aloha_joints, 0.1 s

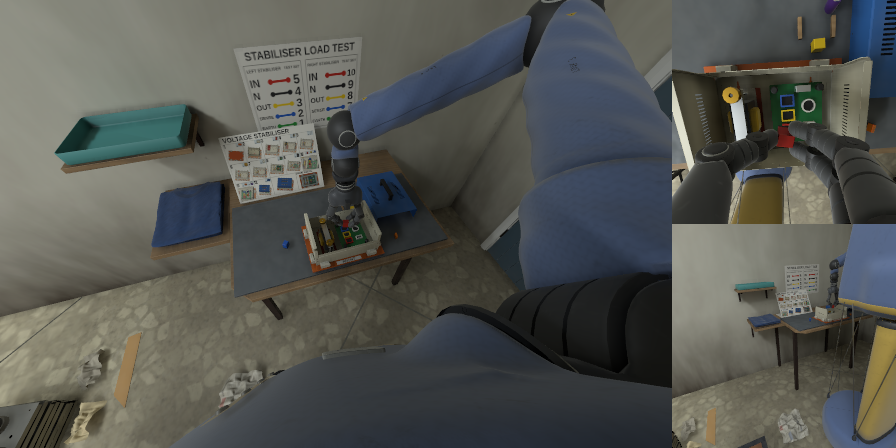R joints 104 39 -123 123 -66 -4 -92, 606 -210 932, 0 -3 -100, -14 -99 3, 12, tips 0 -18 176, 15 15 177, -15 18 178. Torso joints 782. Base. Head -17 53. Camera 127 -29 1590, 58 -17 -80, -29 -96 0
[1.820, 0.688, -2.147, 2.155, -1.153, -0.071, -1.606, 0.08, 0.000, -0.018, 0.176, 0.015, 0.015, 0.177, -0.015, 0.018, 0.178, 0.782, 0.000, 0.000, 0.000, -0.298, 0.920]

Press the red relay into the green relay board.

[1.791, 0.697, -2.184, 2.172, -1.126, -0.119, -1.711, 0.00, 0.000, -0.001, 0.170, 0.015, 0.007, 0.174, -0.015, 0.002, 0.172, 0.781, 0.000, 0.000, -0.001, -0.300, 0.920]
